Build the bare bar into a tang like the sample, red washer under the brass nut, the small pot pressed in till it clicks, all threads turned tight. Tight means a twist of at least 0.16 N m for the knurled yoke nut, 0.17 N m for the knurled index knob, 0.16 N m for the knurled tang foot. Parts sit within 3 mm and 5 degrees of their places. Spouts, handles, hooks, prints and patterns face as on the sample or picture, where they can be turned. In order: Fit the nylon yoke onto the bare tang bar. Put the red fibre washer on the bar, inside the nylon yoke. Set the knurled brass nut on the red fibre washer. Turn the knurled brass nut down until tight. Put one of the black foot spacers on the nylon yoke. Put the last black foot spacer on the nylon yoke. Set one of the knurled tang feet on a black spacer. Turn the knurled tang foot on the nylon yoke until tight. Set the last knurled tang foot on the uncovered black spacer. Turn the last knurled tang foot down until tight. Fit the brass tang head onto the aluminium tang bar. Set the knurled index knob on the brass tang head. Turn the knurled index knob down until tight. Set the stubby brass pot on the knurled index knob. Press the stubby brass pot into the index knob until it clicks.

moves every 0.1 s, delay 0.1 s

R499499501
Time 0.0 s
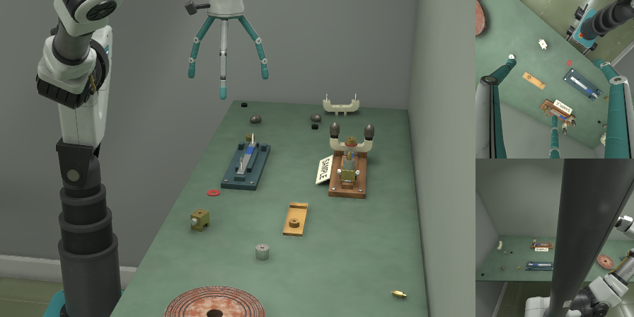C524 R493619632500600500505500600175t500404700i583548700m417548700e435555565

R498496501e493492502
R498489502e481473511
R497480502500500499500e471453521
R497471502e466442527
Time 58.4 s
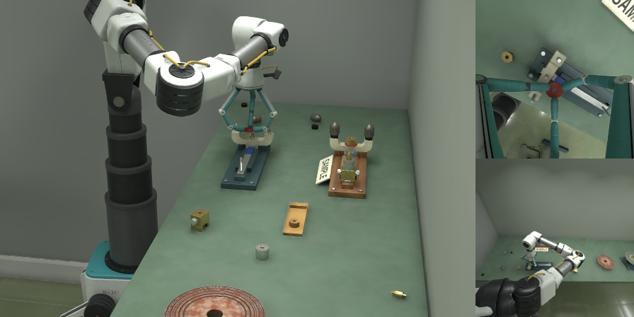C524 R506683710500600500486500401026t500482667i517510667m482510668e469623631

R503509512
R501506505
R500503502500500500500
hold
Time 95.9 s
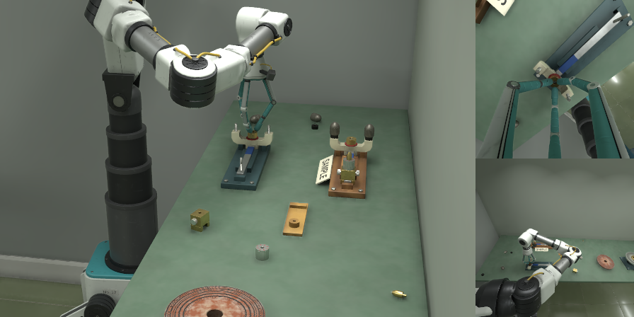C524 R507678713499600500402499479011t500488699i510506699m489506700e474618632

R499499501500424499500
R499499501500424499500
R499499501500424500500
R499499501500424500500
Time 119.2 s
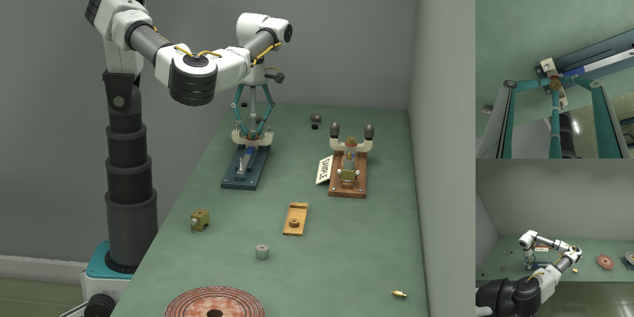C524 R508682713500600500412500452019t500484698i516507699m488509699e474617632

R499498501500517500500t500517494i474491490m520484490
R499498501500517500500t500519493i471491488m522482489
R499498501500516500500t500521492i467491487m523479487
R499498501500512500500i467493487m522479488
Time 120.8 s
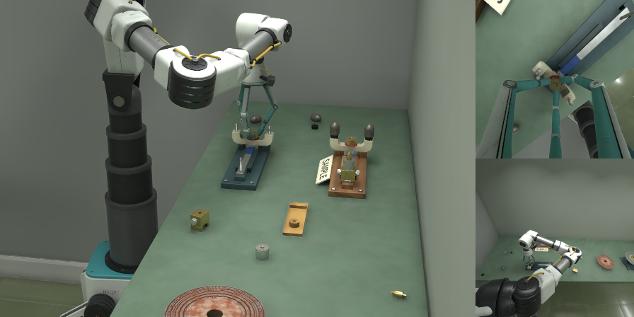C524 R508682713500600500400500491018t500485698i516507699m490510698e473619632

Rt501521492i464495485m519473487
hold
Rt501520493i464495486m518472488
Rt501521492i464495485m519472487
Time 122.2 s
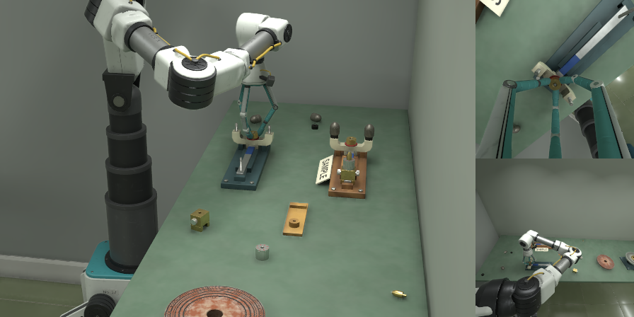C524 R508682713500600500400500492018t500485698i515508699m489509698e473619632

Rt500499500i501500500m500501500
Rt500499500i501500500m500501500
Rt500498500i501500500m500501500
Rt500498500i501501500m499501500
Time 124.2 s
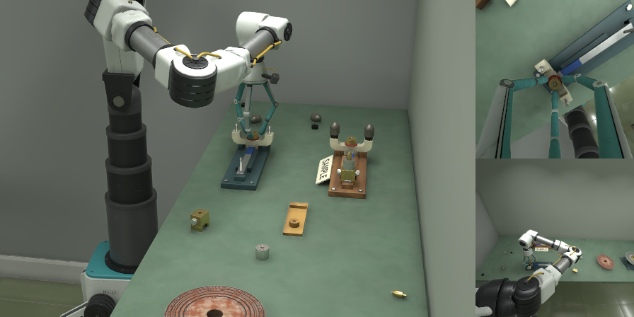C524 R508680713500600500403500475033t500477700i520511699m480512699e474618632

R512476515500512500500t500504499i495498499m505497499
R522484526500521500500t500501500i499500500m501499500e526497521
R533497538500532500500
R541506546500539500500
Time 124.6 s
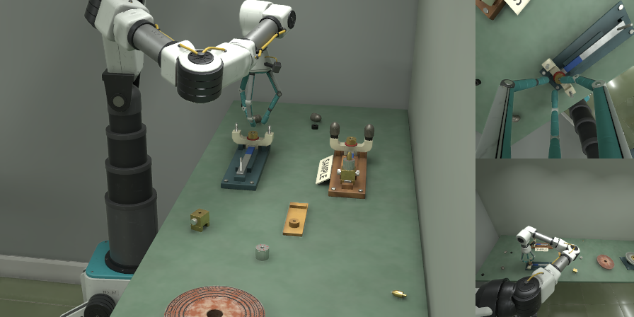C524 R511673716500600500401500485027t500480699i517510699m483510699e479616636

R545512550500543500500
R546515552500545500500
R546515552500545499500
R547515552500546499500
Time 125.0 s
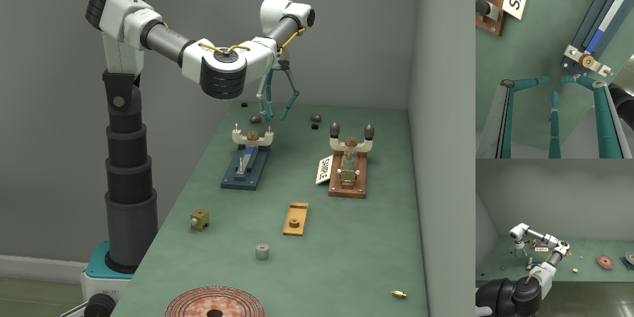C524 R525676731499600500404499530030t500478699i519511699m482510699e491619651

R547515552500546499500
R547515552500546499500
R546515551500545499500
R544515549500543499500
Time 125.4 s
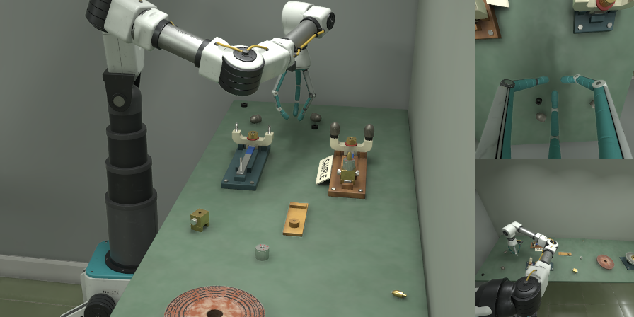C524 R540681747499600500431499572030t500478699i519511699m482510699e501623670

R538516542500536499500
R529517533500528499500
R517515520500518498500
R508512511
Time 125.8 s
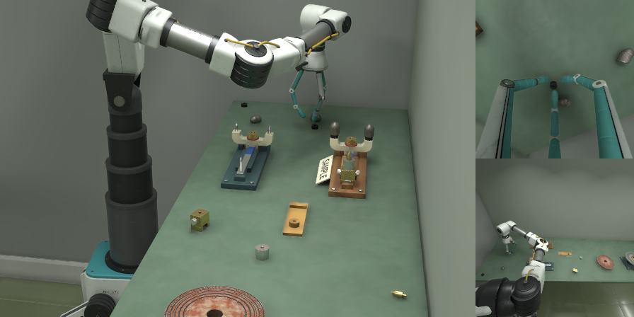C524 R553687762498600500467500594030t500478699i519511699m482510699e505624687

R502507504
hold
hold
R499499501500500500500
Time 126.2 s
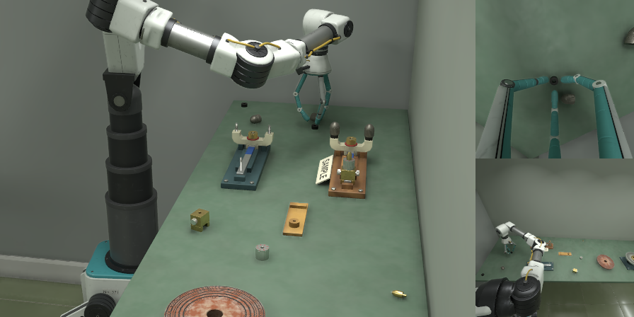C524 R555690764500600500475500597030t500478699i519511699m482510699e506626690

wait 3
R500501501
R500504501
R500508500
R499511500
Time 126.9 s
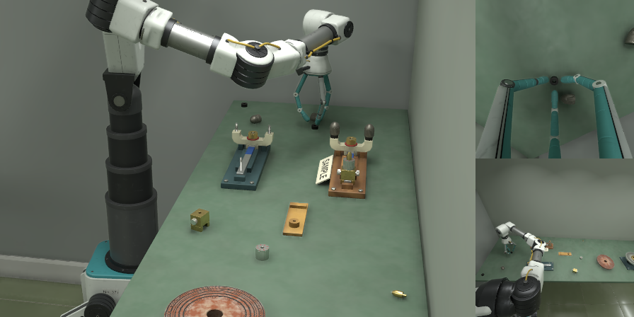C524 R555691764500600500475500597030t500478699i519511699m482510699e505626690

R499511500
R499509501
R499505501
hold
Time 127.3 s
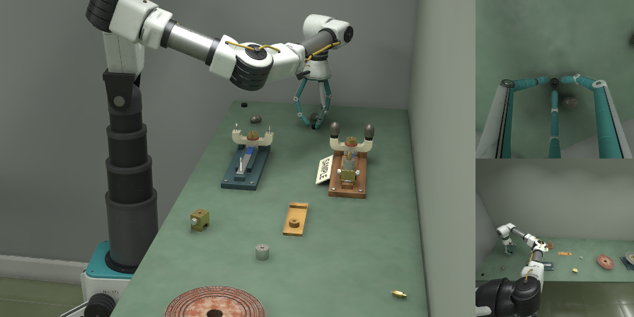C524 R555694764500600500475500597030t500478699i519511699m482510699e505627690

hold
Rt500503500i499499500m502499500
Rt500505500i497498500m504498500
Rt500505500
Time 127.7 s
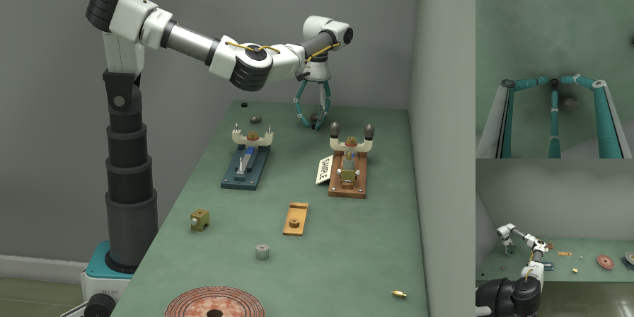C524 R555695764500600500475500597028t500480699i518511699m483510699e505628690

Rt500505500i497498500m504498500
Ri497498500m504498500
Ri497498500
Ri499500500m501499500
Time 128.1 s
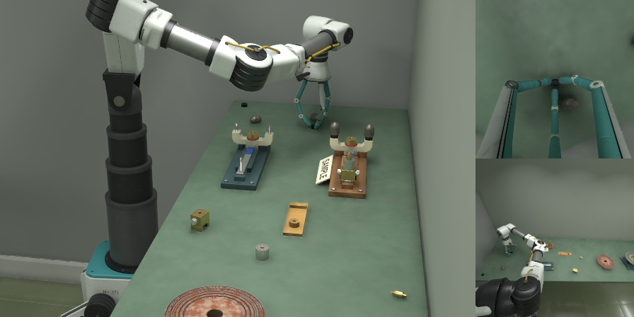C524 R555695764500600500475500597018t500485700i515508699m487508700e505628690

Rt500506498i494497498m506496498
Rt500510497i489494496m511493496
Rt500511496i487493495m514492494
hold
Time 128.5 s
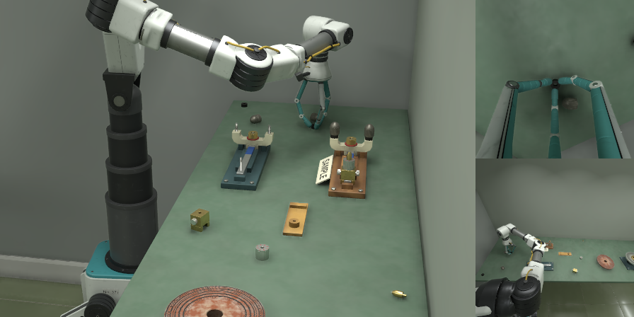C524 R555695764500600500475500597015t500487699i513508699m487507699e505628690

hold
R499494500
R497489498500497500500
R492480491500488500500
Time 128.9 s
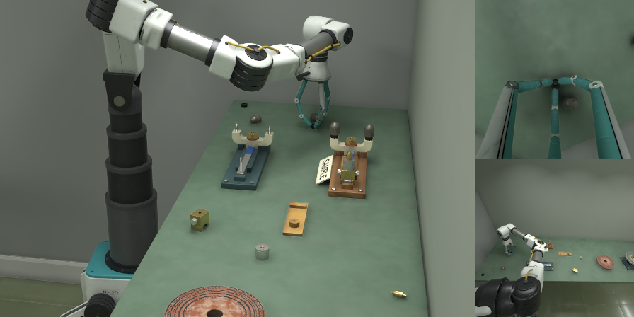C524 R555694764500600500475500597015t500488699i513508699m488508699e505627690

R485474481500477500500
R476471468500462500500
R469471457500451500500
R464472450500443500500
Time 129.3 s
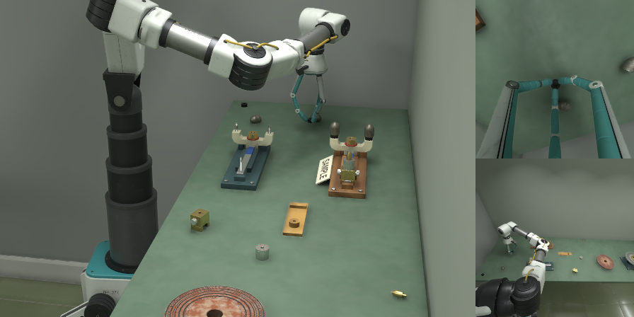C524 R550686755500600500444500583015t500488699i513508699m488508699e504624679

R461473447499439500500
R460473446499438500500
R460473447499437501500
R460474447499437501500
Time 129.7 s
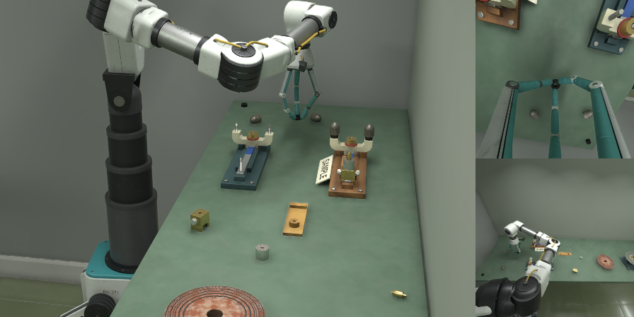C524 R539678740501600500407501537015t500488699i513508699m488508699e499620664

R461474447499437501500
R461475447499438501500
R463478449499440501500
R467487456499448501500
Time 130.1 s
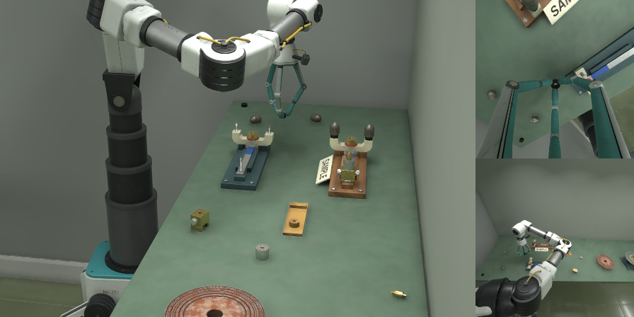C524 R527671722501600500405501470015t500488699i513508699m488508699e489613646

R474496466500458501500
R484503479500473501500
R491507490t500508497i487495495m513491494
hold
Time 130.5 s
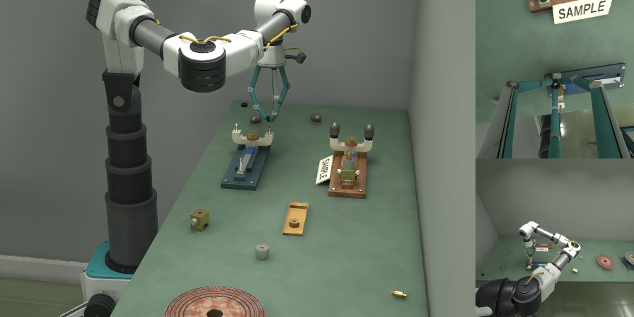C524 R520669711500600500427500432015t500488699i513508699m488508699e479610634

hold
hold
Ri489494496
hold
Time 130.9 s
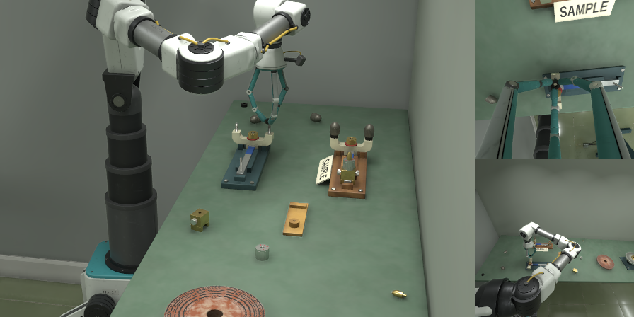C524 R519671711500600500428500430015t500488698i512508698m487507699e478611634

hold
R500500501
R500502501m515493494
R500504500
R500505501
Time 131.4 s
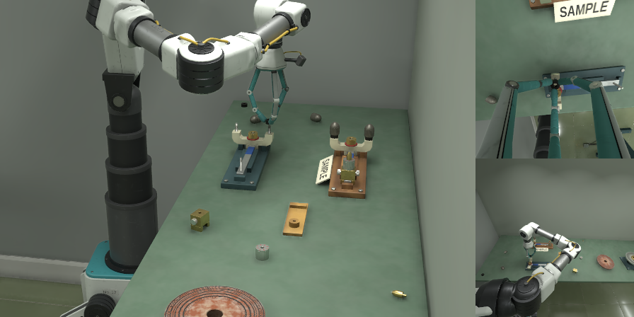C524 R519671711500600500428500430015t500488698i512508698m487507699e478611634

R499505501
R499505501
R499505501
R499506501
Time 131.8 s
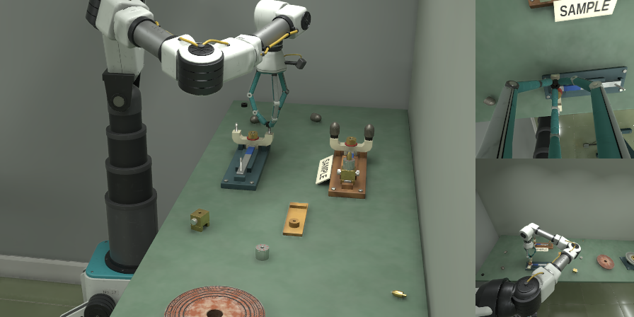C524 R519673711500600500428500430015t500488698i512508698m487507699e478612634

R499506501
R499506501
R499506501
R499506501
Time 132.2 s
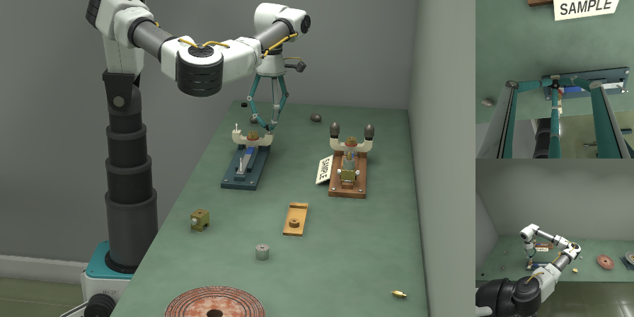C524 R519675711500600500428500430015t500488698i512508698m487507699e477613634

R499505501
R499505501
R499504501
Rt499508498i489493496
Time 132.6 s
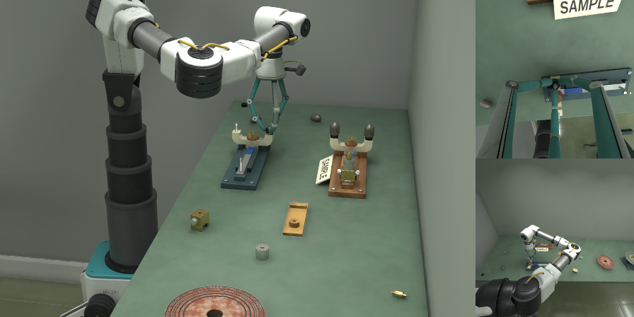C524 R519677710500600500428500430015t500488698i512508698m487507699e477614633

hold
hold
hold
Rt500504499i494497498m507496498
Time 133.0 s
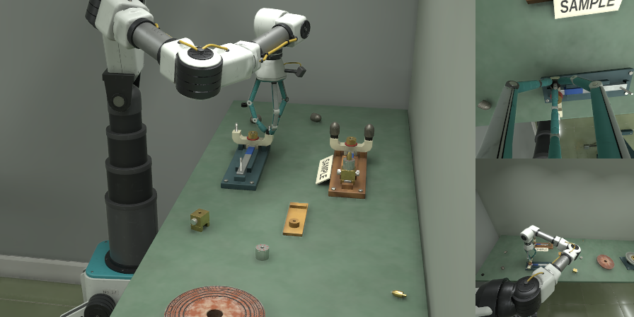C524 R519678710500600500428500430015t500487699i513507698m488507699e477614633

Rt500500499i499500500m500500501
Rt500499500i501501500m499501500
Rt500499500i501501500m499501500
Rt500498500i502501500m498501499
Rt500497500i502501500
Rt500496500i503501500m498501500
Rt500496500i501501500m498501500
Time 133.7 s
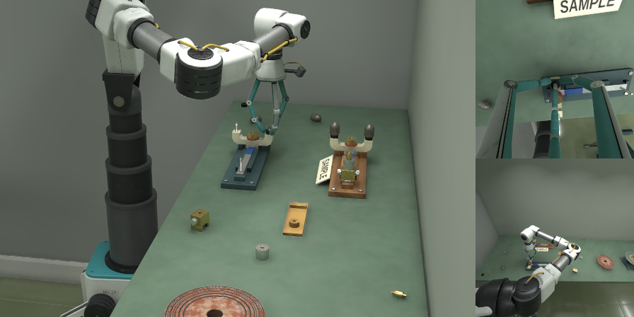C524 R519678710500600500428500430022t500483699i516509699m485509699e477614633

Ri501501500
Rm498501501
Rt500499501i501501501
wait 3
R499494501
R499488502
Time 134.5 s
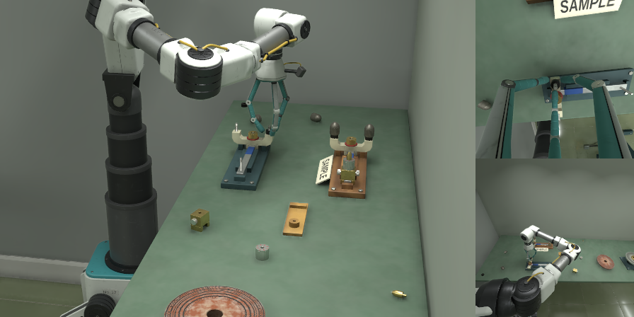C524 R519678710500600500428500430029t500479700i518511700m482511700e477614633

R499478504
R498471509500501500500t500499500i501500500m499500500
R496472521500503500500
R493479535500505500500
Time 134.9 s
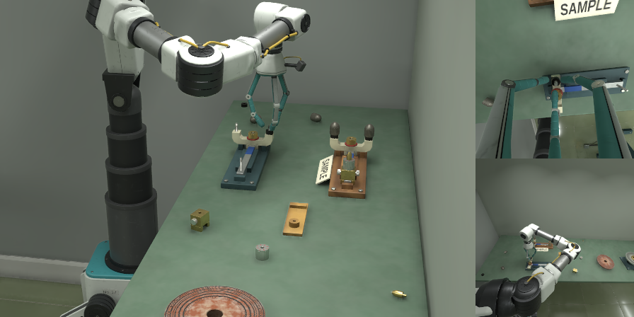C524 R519672712500600500428500431030t500479700i518511700m482511700e479611635

R491490551501508500500
R489500562501510500500
R488508568501511500500
R487512571501511500500
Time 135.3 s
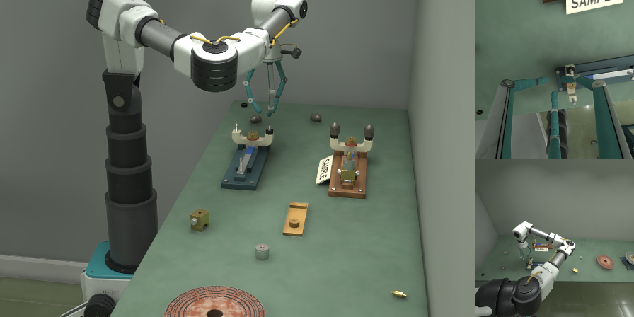C524 R517669727500600501422501437031t500478700i519511700m481511700e490614647

R487513571502511500500
R486513572502511500500e530507552
R486513571502511500500e528500552
R487513571502511499500e526500555
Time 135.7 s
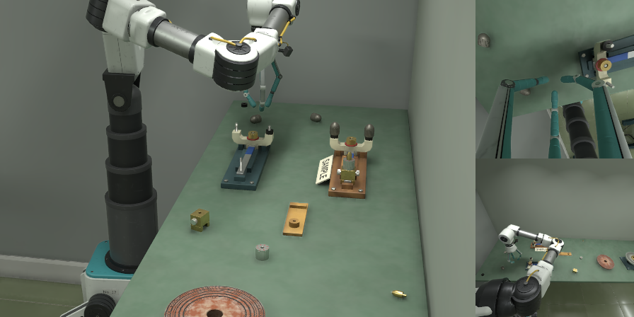C524 R513673747500600502416501446031t500478700i519511700m481511700e498617660

R487514571502511499500
R487514571502512500500
R486514571502512500500
R487513571502511500500
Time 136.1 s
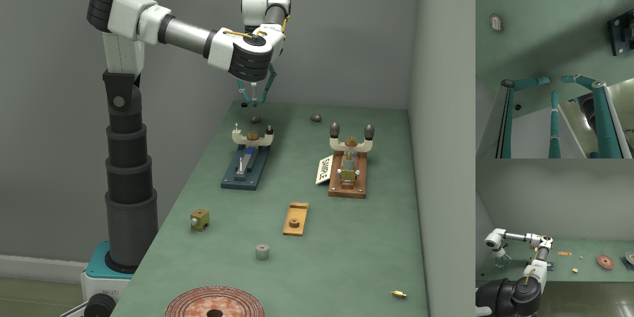C524 R509677769500600504410502457031t500478700i519511700m481511700e506618679

R486513571502511500500
R487513571502511500500
R487514570502510500500
R488514568502507500500
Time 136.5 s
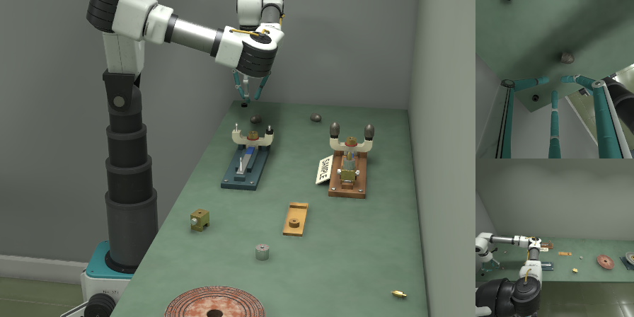C524 R505682792500600505405502469031t500478700i519511700m481511700e508622700

R489516558
R491517545501502499500
R494515528
R497511514
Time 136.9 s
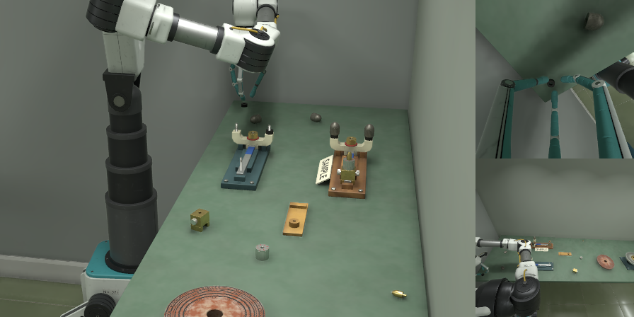C524 R501687811500600506403502474031t500478700i519511700m481511700e507624718

R498507506
hold
hold
hold
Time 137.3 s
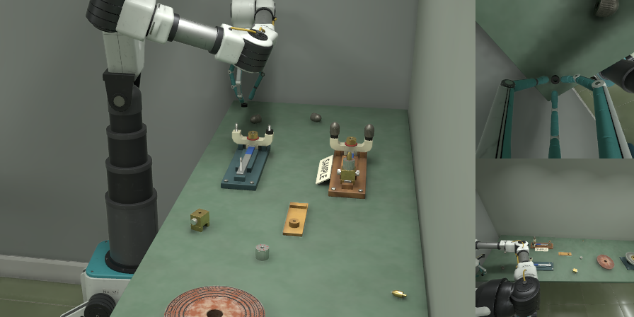C524 R501690815501600507403503475031t500478700i519511700m481511700e506626722

hold
hold
hold
R499499499
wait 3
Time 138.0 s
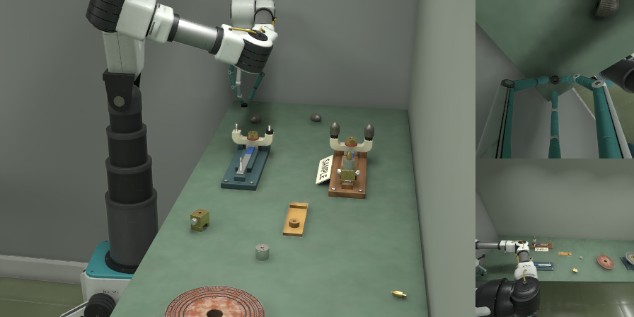C524 R501690815501600507403503475031t500478700i519511700m481511700e506626721

hold
R500502501
R500505500500501500500
R500509500
R500512500
R500511501
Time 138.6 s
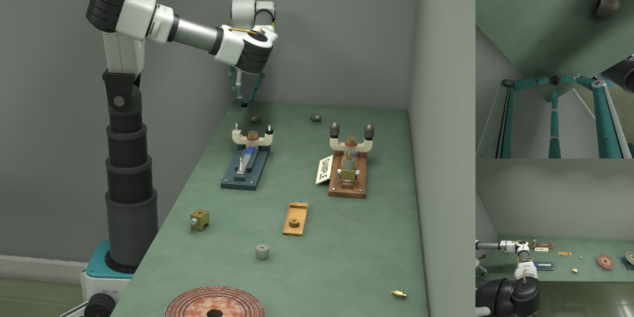C524 R501692814501600507403503476031t500478700i519511700m481511700e505626721

R500509501
hold
hold
hold
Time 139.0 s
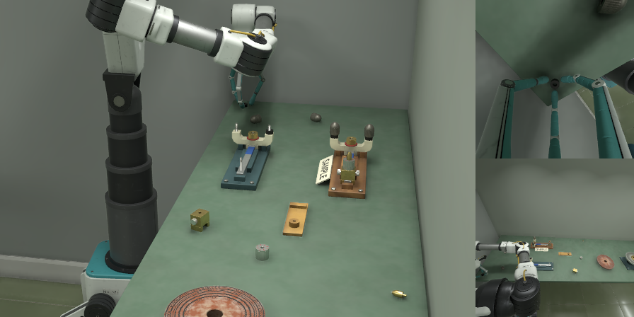C524 R501695814501600507403503476031t500478700i519511700m481511700e505628721

Rt500506500i495498500m505497500
hold
Rt500506500m505497500
Rt500501500i500499500m501500500
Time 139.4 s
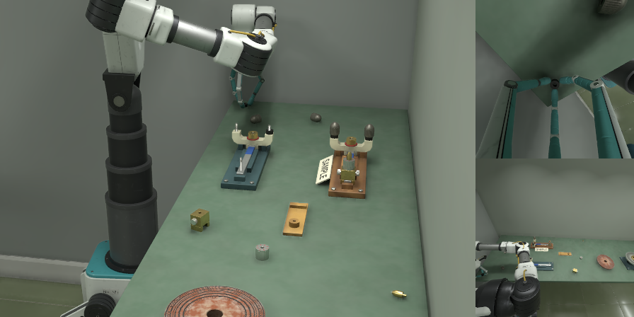C524 R501695814501600507403503476021t500484700i515509699m485508700e505628721

Rt500506498i494496498m506497498
R499500501t500510496i489493496m512493495
Rt500512496i486492495m515491494
Rt500507498i491495497m510494497
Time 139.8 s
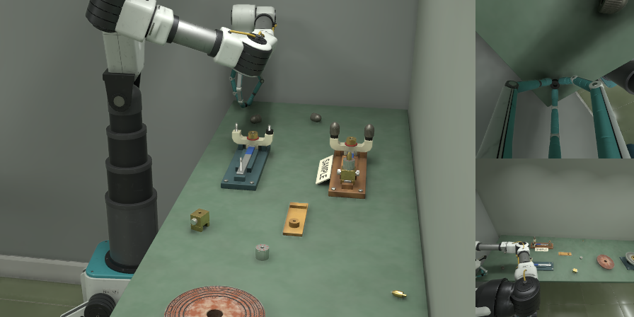C524 R501695814501600507403503476016t500487699i513507699m487508699e505628721

hold
hold
R499495500m510494496
R499490497
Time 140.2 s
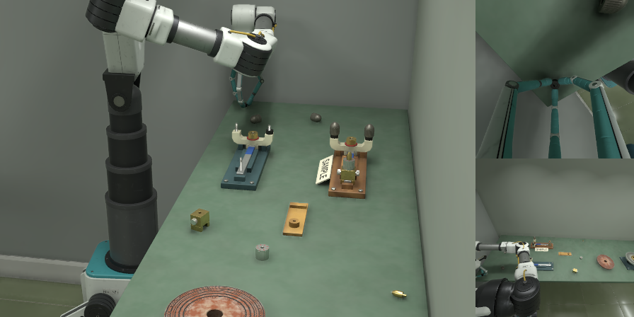C524 R501695814501600507403503476015t500487699i513507699m487508699e505628721

R498482488
R498478475
R497477459
R496479445
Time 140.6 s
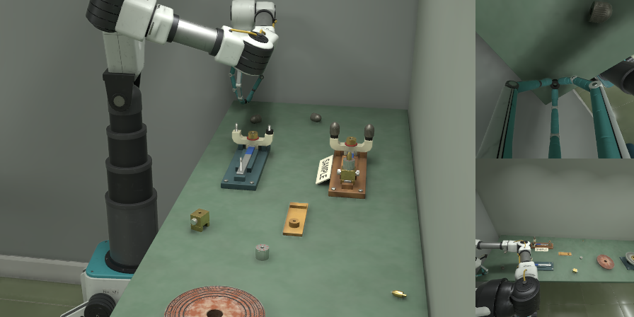C524 R501690810501600507403503476015t500487699i513507699m487508699e506626718

R495481436499500501500
R495481433498500501500
R495482432
R495482432i490496497m511493496e491495437
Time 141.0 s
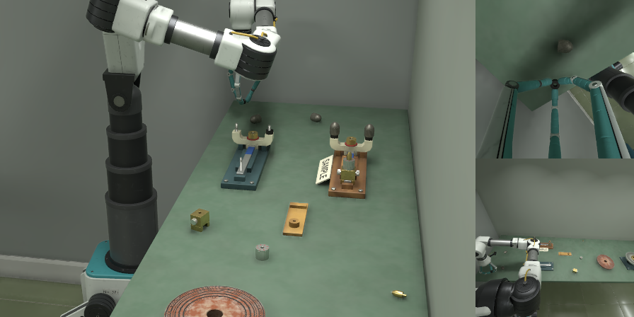C524 R500684790501600506403503476015t500487699i513507699m487508699e507624700

R495483432498500501500i491497497m510494496
R495483432497500501500
R495483432t500506498i491496497
R495482433497500500500
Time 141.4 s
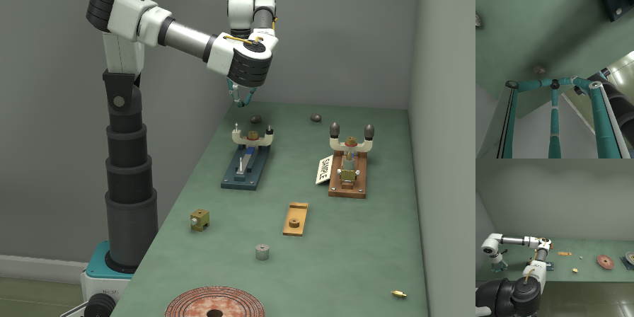C524 R499679768500600505403502476015t500487699i512508699m487507699e504622679

R495482433
R495482433497500500500
R495482432
R495483432497500501500
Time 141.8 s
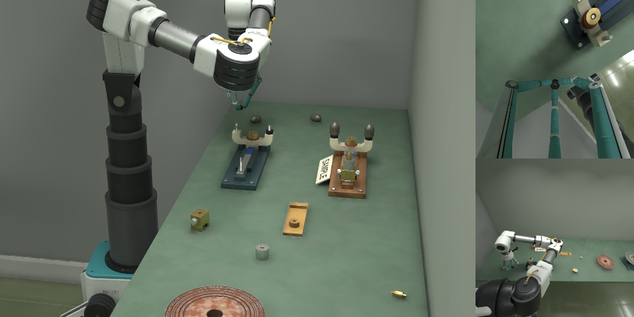C524 R498673745501600503403502476015t500487699i512508699m487507699e497618659

R495484433
R495486436
R496493445498500501500
R496500457
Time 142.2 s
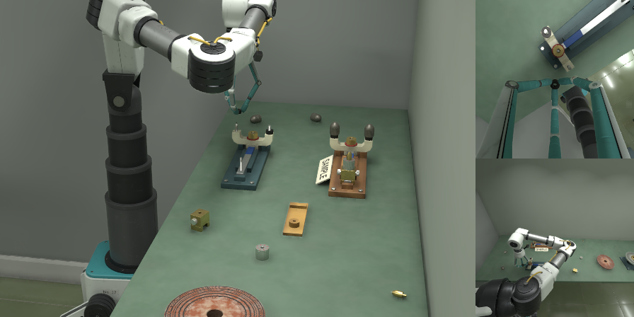C524 R497669721500600501403500476015t500487699i512508699m487507699e480612635

R498506474
R499507487
R499506496
R499503500
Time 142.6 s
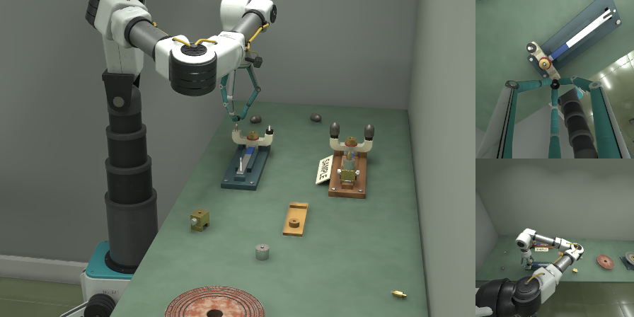C524 R497670714499600500403499476015t500487699i512508699m487507699e474611630

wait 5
R499498502
hold
hold
R499500502
R499502502
